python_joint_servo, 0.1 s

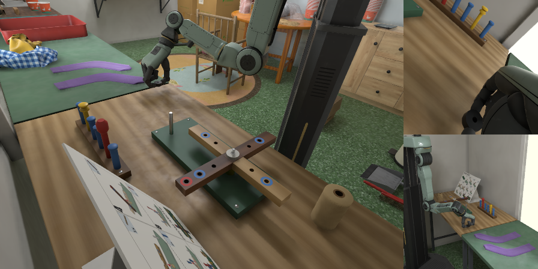R joints 10 -1 111 36 -96 -66, 476 58 24, 0 0 -100, 43 90 0, 13, tips 22 32 129, 23 77 130, 8 52 84, -13 48 75. Torso joints 667. Base. Camera 23 869 448, 23 -77 -59, -94 -32 5
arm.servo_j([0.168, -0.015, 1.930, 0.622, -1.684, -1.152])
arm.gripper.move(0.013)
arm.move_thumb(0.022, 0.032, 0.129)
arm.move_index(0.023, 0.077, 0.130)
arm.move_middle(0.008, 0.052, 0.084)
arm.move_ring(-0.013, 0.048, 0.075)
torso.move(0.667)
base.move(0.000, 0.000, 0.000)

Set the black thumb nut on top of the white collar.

arm.servo_j([0.120, 0.007, 2.034, 0.632, -1.763, -1.077])
arm.gripper.move(0.000)
arm.move_thumb(0.022, 0.039, 0.126)
arm.move_index(0.024, 0.070, 0.127)
arm.move_middle(0.008, 0.052, 0.080)
arm.move_ring(-0.013, 0.048, 0.073)
